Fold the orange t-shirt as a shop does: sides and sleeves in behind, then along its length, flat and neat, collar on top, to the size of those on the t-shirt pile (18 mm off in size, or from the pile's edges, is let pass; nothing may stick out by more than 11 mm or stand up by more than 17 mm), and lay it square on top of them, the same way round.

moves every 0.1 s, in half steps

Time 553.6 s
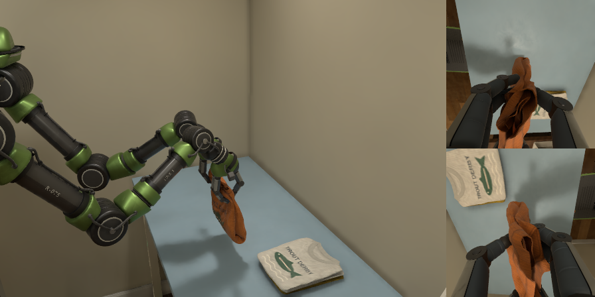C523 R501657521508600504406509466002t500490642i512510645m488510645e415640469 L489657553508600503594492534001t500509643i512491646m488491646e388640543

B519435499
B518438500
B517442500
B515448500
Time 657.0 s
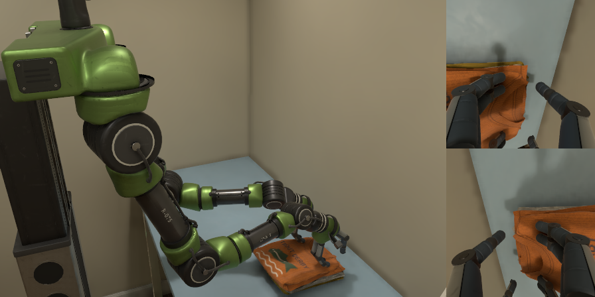C523 R581701502532594512412534467050t500466646i512533646m488533646e475651442 L568702535532594512588466532050t500534645i512467647m488467646e448650526

R498500499 L500502500
R500502500
L498502499
R500502500
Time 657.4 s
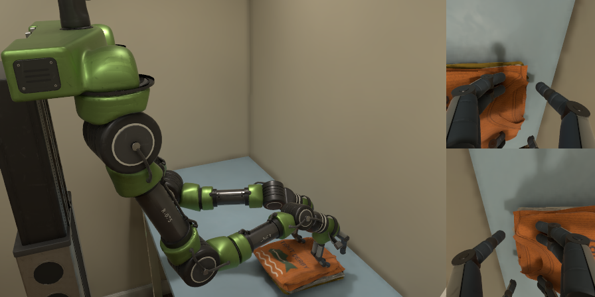C523 R581701502532594512412534467050t500466646i512533646m488533646e475651442 L568703535532594512588466532050t500534645i512467647m488467646e448650526

R500502500
R500502500
R500502500 L498500499
R500504500 L500500500
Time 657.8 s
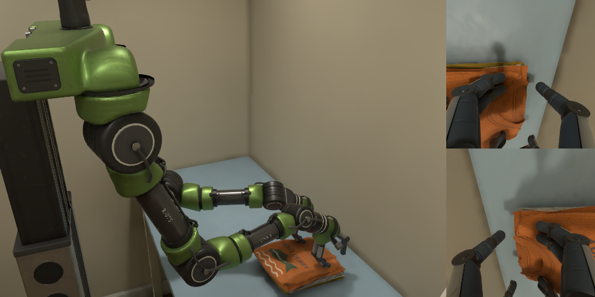C523 R581702502532594512412534467050t500466646i512533646m488533646e476651442 L568703535532594512588466532050t500534645i512467647m488467646e448650526

R500504500
R502504501 L502500501
R504502502 L504500502
R506502501 L506498501
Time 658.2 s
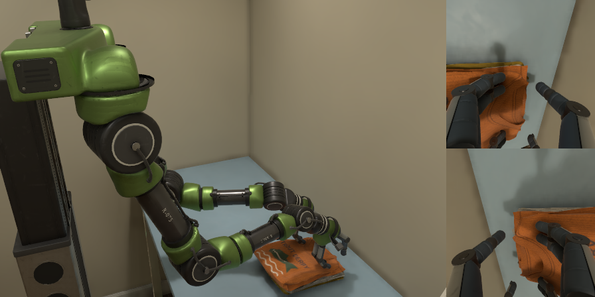C523 R581703502532594512412534467050t500466646i512533646m488533646e476651442 L569704535532594512588466532050t500534645i512467647m488467646e449650526

R506502501 L508498502
R506504501 L508498502
R506504501 L506498501
R506502501 L506498501
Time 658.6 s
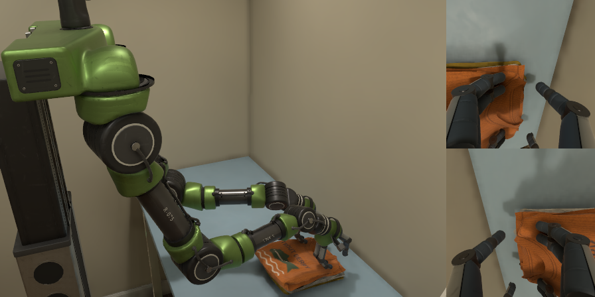C523 R583704503532594512412534467050t500466646i512533646m488533646e477650443 L570704536532594512588466532050t500534645i512467647m488467646e451649527

R506500501 L506498501
R506498501 L508498502
R506498501 L509498500
R505498498 L509500500
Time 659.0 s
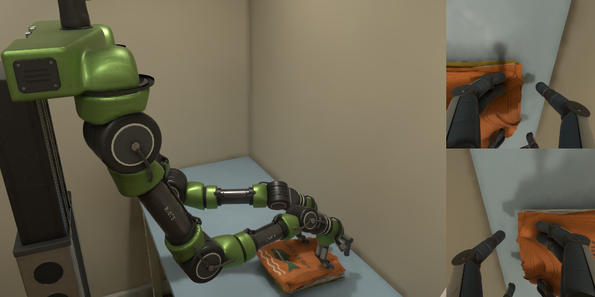C523 R584704503532594512412534467050t500466646i512533646m488533646e479650443 L572703536532594512588466532050t500534645i512467647m488467646e452648527

R505500498 L508500502
R504500500 L506502501
hold
R502498501 L502500501
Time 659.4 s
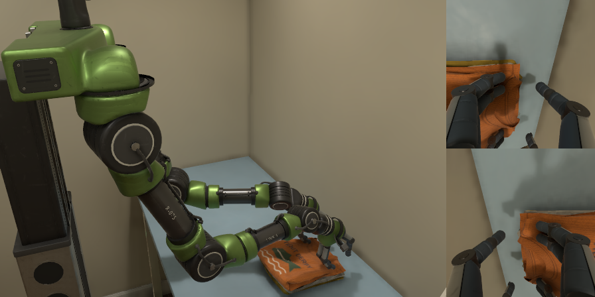C523 R585704503532594512412534467050t500466646i512533646m488533646e479650444 L573704536532594512588466532050t500534645i512467647m488467646e454648527

L500498500
hold
hold
Ri500500501
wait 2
R498500499 L500500500
R498502499 L500502500
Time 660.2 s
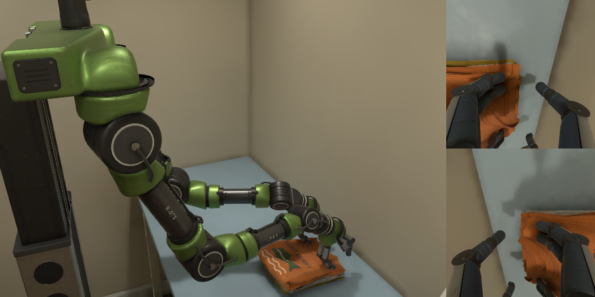C523 R586704503532594512412534467050t500466646i512533647m488533646e480649444 L574704536532594512588466532050t500534645i512467647m488467646e454647527

Ri500499499 L500502500m500501501
L500502500
R500500500
R502500501 L502500501
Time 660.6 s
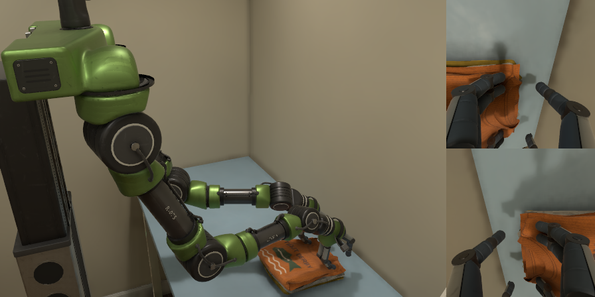C523 R586704503532594512412534467050t500466646i512533646m488533646e480649444 L574705536532594512588466532050t500534645i512467647m488467647e454647527

R503500499 L504500502
R504500500 L505500503
R504500500 L505498503m500500499
R504500500i500501500 L505498503
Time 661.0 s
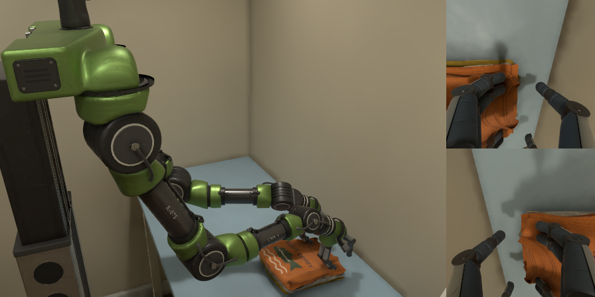C523 R586705503532594512412534467050t500466646i512533646m488533646e480649444 L575705536532594512588466532050t500534645i512467647m488467647e455647527

R504498500 L506498501
R504498500 L506500501
R504498502 L506500501
R504500502 L505500503m500501500
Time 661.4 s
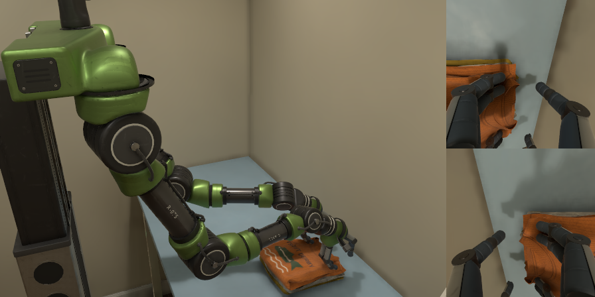C523 R587705503532594512412534467051t500466646i512534646m488533646e481649445 L576705537532594512588466532050t500534645i512467647m488467646e457646527

R504500502 L505498503
R504500500 L505498503
R503498499i500499501
Rm500500501 L502500501
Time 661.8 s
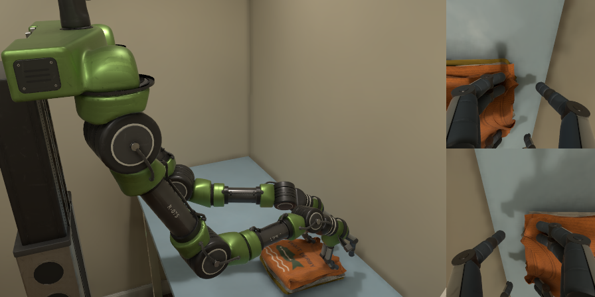C523 R588705503532594512412534467051t500466646i512534647m488533646e482648445 L577705537532594512588466532050t500534645i512467647m488467646e458645527

hold
hold
Rm500499500 L498498499
hold
hold
Ri500500499
Rm500500499 Lm500502500
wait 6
Lm500500501
Rm500500501
hold
hold
